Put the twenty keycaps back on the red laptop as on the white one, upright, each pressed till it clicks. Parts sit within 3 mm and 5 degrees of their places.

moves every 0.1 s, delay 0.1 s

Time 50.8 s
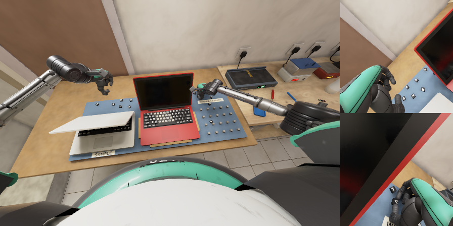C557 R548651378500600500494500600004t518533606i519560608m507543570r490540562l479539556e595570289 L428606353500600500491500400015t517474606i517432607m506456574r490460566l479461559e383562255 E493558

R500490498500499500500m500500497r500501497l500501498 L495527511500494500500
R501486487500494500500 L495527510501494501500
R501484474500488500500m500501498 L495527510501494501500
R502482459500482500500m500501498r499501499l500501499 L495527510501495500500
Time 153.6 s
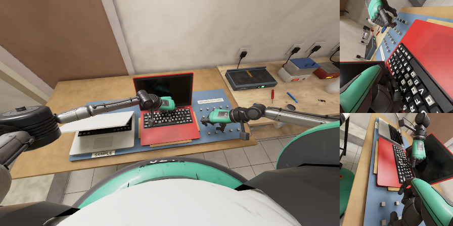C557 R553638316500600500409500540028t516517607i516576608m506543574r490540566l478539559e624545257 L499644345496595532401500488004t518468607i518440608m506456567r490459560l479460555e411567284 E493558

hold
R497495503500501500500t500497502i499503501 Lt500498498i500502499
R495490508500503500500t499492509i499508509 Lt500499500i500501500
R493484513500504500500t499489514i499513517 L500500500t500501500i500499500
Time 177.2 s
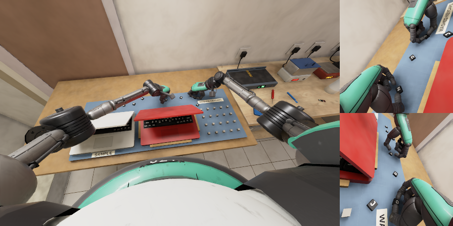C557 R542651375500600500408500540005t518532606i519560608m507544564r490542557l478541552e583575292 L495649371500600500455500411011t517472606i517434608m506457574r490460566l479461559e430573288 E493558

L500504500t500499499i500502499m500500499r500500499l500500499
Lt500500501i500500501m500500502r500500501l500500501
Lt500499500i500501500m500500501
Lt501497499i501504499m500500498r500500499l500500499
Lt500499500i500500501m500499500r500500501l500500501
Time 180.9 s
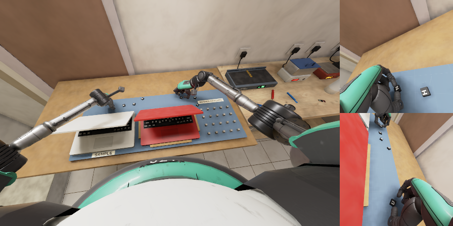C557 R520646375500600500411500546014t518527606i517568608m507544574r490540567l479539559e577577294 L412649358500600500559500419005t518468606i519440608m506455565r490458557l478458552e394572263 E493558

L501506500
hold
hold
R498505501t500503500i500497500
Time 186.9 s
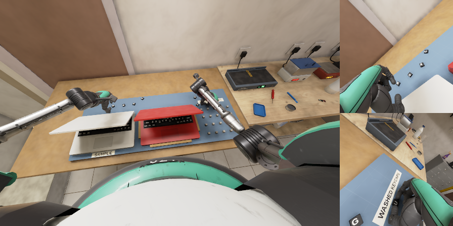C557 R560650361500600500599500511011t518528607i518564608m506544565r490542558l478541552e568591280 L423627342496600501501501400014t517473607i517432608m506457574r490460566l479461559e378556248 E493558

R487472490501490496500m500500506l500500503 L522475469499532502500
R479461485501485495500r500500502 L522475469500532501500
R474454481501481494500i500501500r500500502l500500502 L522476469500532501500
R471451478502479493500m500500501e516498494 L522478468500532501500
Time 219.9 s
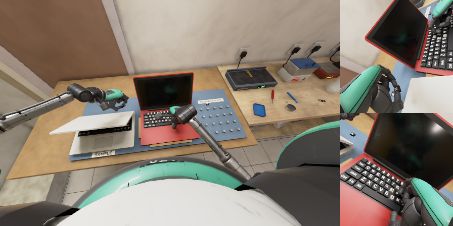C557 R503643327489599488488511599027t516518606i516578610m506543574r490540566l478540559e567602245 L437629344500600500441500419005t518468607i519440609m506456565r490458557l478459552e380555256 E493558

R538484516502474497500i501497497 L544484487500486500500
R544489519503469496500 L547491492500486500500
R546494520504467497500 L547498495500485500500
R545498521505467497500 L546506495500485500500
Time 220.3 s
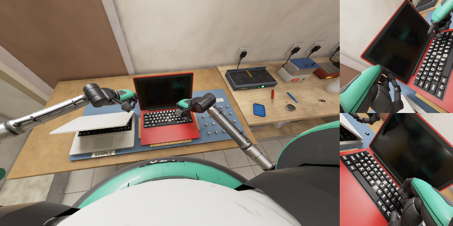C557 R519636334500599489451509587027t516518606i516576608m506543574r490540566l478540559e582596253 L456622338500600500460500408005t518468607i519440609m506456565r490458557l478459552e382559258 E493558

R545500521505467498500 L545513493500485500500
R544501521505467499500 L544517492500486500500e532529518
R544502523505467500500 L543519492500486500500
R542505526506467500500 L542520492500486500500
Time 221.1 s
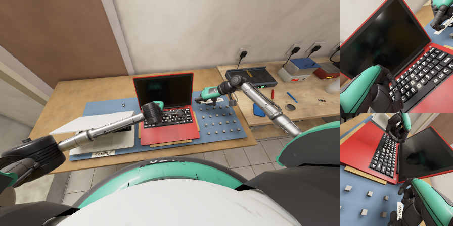C557 R553640355503600507401502516027t516518606i516576608m506543574r490540566l478540559e599580270 L491636331500600500499500400005t518468607i519440609m506456565r490458557l478459552e410582269 E493558

R520517521504479501500 L527515493500491500500
R513513512502487500500 L517510496500494500500
R506507505501494500500 L508505498
hold
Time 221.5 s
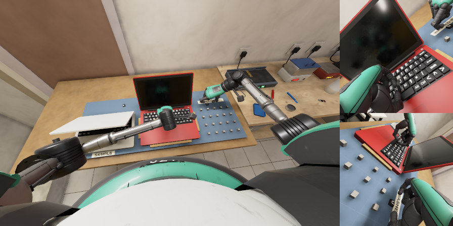C557 R560646362498599512400499492027t516518606i516576608m506543574r490540566l478540559e591578283 L500641329500600500510500401005t518468607i519440609m506456565r490458557l478459552e422587270 E493558

hold
hold
R500505500500499499500t500502500i500497500 L500504503500498500500
R499510500500498499500t501508500i501492500 L500508505500497500500
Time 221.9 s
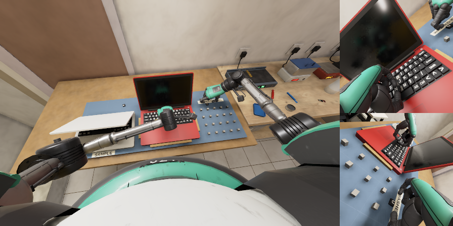C557 R560646363498599512400500490026t516518606i516576608m506543574r490540566l478540559e591578284 L501641329500600500511500401005t518468607i519440609m506456565r490458557l478459552e423588270 E493558

R498511499500498500500t502511500i502488500 L500509504500497500500
R498508500t501506501i500498500 L500507501
R499504500t500500499i500499499m500500499r500500499l501500499
R500501500t499494500i500498500m500500501r500500501l501499501 Lt500498499i500506497
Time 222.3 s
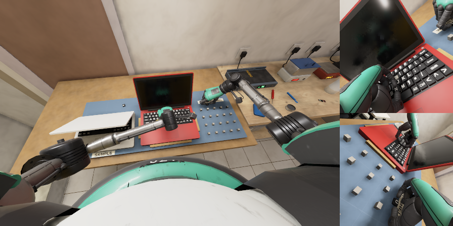C557 R559650363498599512401500488014t517527607i517568608m506543574r490540566l478540559e589579285 L501645330500600500514500401005t518468607i519440609m506456565r490458557l478459552e425588270 E493558

Rt500500499i500495500
Rt501502500m500500501r500500501l500500501
Rt501504500i500498500
Rt501504500
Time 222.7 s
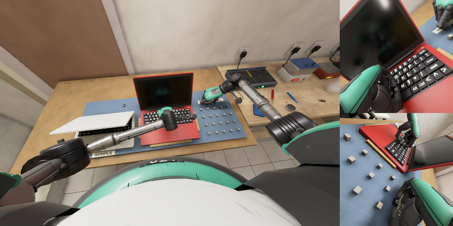C557 R559650363498599512401500488013t517526606i518564608m506543575r490540566l479539560e588579285 L501645330500600500514500401005t518468607i518441608m506456565r490458557l478459552e425588270 E493558

Rt500504500i500495500 Lt500499499i501503498
Rt500504500i501495500 L499499500t500499500i500500501
Rt500503500i501495500 Lt500501500i500499500
Rt500503500i501495500 Lt500502500i500498500
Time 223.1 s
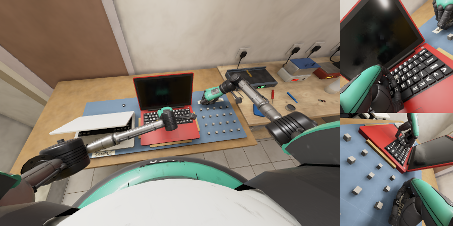C557 R559650363498599512401500488006t517530606i518560608m506543575r490540566l479539560e588579285 L500645330500600500514500401005t518468607i518441609m506456565r490458557l478459552e425588270 E493558

Rt500503500i500495500 Lt500503500i500497500
Rt500499499i500499499 Lt499506500i499492500m500501503r500501502l500501502
Rt500502498i500497497m500500498r500501498l500500498 L501499500t498511499i498488499m500500506r500503503l501502503
Rt501503498i501497497m500500497r500500497 L501497499499500499500t498513501i498487499m500500506r500501506l501501505
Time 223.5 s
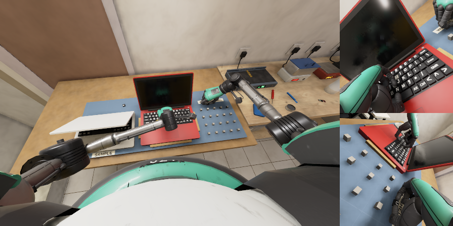C557 R559650363498599512401500488005t517531606i518558608m506543575r490540566l479539560e589579285 L500645330500600500514500401012t518473607i518435609m506456566r490459558l478460553e425588270 E493558

Rt501504499i501496498m500500497l501500497 L501496495498500498500t499508500i499491499m500500506
Ri501495498m500500497r500500497 L501496491497500496500r500500503l500500502
Rm500500497r500500497l501500498 L501497487495500494500t500500499r500500502l500500502
Rt500503498m500500497r500500497l500500498 L502497486495500492500m500500501r500500502
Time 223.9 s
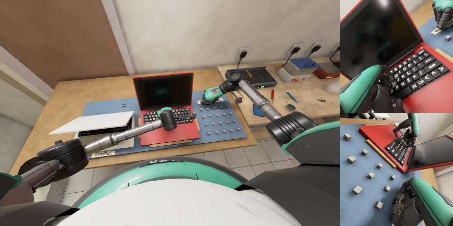C557 R559650363498599512401500488004t518532607i518559608m506543571r490540563l479539557e588579285 L501643328504600497514497401027t516483607i516424607m506457573r490460563l479461557e424589269 E493558

L502499487495500493500r500500502l500500502
Rm500500497r500500497l500500498 L502500490496500495500r500500502
R500498500 L501501494497499497500
R500494500 L500503497
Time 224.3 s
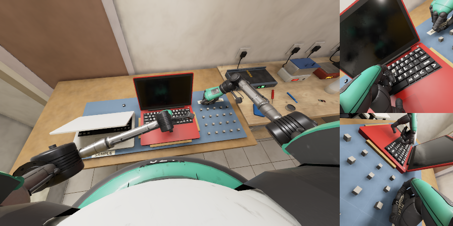C557 R560650363498599512401500488004t518532607i518559608m506543568r491540560l479539555e589579285 L502643323512599491513490401027t516483607i516424607m506457574r490460565l478461559e421589266 E493558

R498490498m500501498r499501499l500501499 L500506499499500499500
R494488493 L500510500
R489486488 L499513500
R485484484t499502498r500502499l500501499 L500517498e501501500
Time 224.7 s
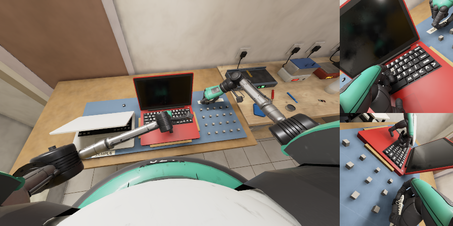C557 R558647362499599512401500488004t518532607i518559608m506544565r490540558l479540553e591579283 L502644323514599490514488402027t516483607i517425606m506457574r490460566l478461559e420590265 E493558

R483484481 L500518497i499497504
R482487479 L500517497i499496506
R481490479 L500507496i498494507
R480491480 L500493495i498493508
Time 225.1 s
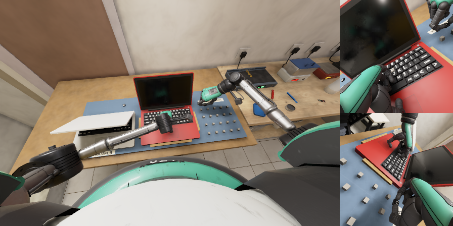C557 R552641354499599512401500488005t518532607i518559608m506544565r490542557l478541552e596580277 L502646324515599493514491401025t516483607i517428602m506457574r490460566l478461559e421590266 E493558

R478493482 L493483498497499501500i498492508
R475494484 L480479504499497501500
R472495486 L464477508500494502500i500501499
R469497489 L450477510501492502500i501504497e468485496
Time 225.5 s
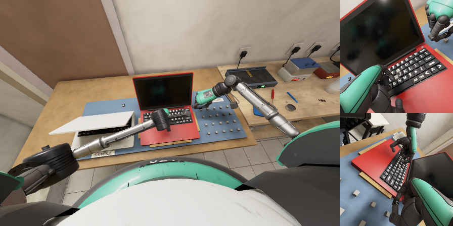C557 R541637345499599512401500488005t518532607i518559609m506544565r490542557l478541552e598581271 L497639323513599492517489402030t516483607i515419612m506457574r490460566l478461559e417588265 E493558

R469498492 L442476513501491503500i501504497
R469499494 L439477515501490503500i501502498
R469500495 L439480518501490504500
R469501495 L440483521502491504500
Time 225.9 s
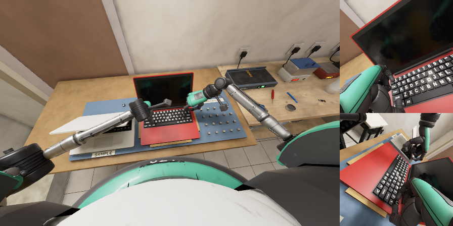C557 R529637342499599512401500488005t518532607i518559609m506544565r490542557l478541552e595583271 L474630329511599495530492405027t516483607i516424608m506457574r490460566l478461559e404582263 E493558

R469501495 L443489528502492504500e477480497
R469501496 L448497536502494504500
R469502496 L451508542501496504500
R469503497500501500500 L454519543501499503500
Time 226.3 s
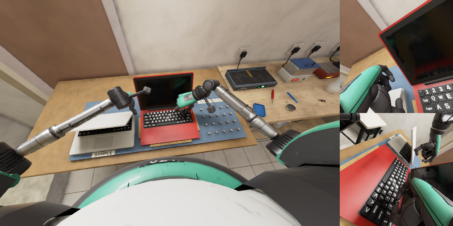C557 R518637341499599512401500488005t518532607i518559609m506544565r490542557l478541552e590586274 L454627340506600498539496408027t516483607i517424608m506457574r490460566l478461559e395575261 E493558

R471505498 L457527538501500503500
R473506499 L461534530502501503500
R477507500 L467535521502501503500
R481507500 L474533512
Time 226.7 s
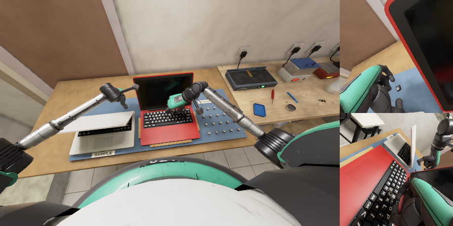C557 R505639340499599512401500489005t518532607i518559609m506544565r490542557l478541552e582588276 L434639357502600499540498408027t516483607i517424608m506456574r490460566l478461559e395574263 E493558

R488505500 L484524505501501501500
R495503500 L494513501
hold
L501500499
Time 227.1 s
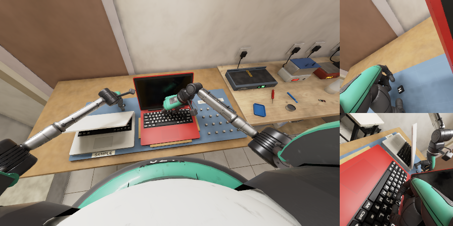C557 R501641340499599512401500489005t518532607i518559609m506544565r490542557l478541552e578590277 L429647359501600500539500408027t516483607i517424608m506456574r490460566l478461559e397575263 E493558

hold
hold
hold
R497503499 L499505502t500494500i500506500
R495507499501499500500 L499510504t501489500i501511500
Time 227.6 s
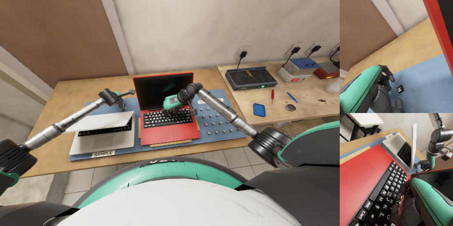C557 R501641340499599512401500489005t518532607i518559609m506544565r490542557l478541552e578590277 L429647359500600500539500408027t516482607i517424608m506457574r490460566l478461559e397575263 E493558

R496508499 L499511504t501489500i501511500
R499507500500499500500 L499508502t500499500i500500499
L500504501t500501499i500501499m500500498r500500498l501500499
Lt500504500i500502500m500500501r499500500l501500501
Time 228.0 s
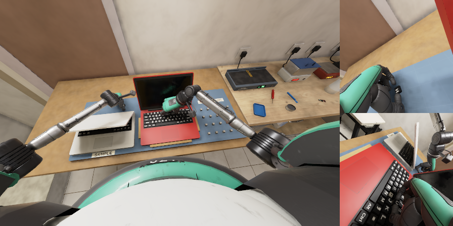C557 R499644340499599512401500488005t518532607i518559608m506544565r490542557l478541552e577590277 L428651360500600500539500408014t517474607i517432607m506457574r490460566l478461559e399577264 E493558

R500500500 Lt501498500m500500501
Lt501496500r500500501l500500501
hold
Lt500500499
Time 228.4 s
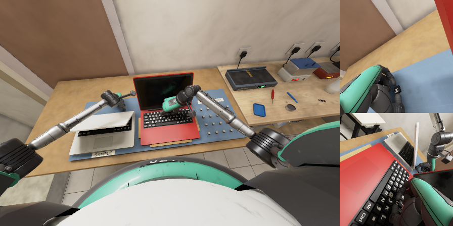C557 R499644340499599512401500488005t518532607i518559608m506544565r490542557l478541552e577590277 L428651360500600500539500408012t517473606i517435608m506457574r490460566l479461560e399577264 E493558

Rt499501499i500497499 Lt500499499i501503499m500500499r500500499l500500499
R500499500t500499500i500499500 Lt500497500i501505500m500499500r499500500l501500500
Ri500501500 Lr499500500l501500500
Rt500498500i500502500 Lt500496501i500504501m500500501r500500501l500500501
